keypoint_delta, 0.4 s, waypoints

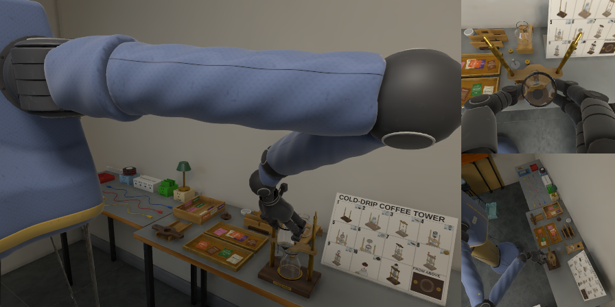R 196 493 916, 38 80 47, 77 1 -64, 49, tips 0 -36 176, 15 35 178, -15 36 178. Base. Camera 735, 1 25 97, 100 -2 0

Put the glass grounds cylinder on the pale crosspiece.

R520502535511500490489499509t500515497i500488497m500489498 B500500500
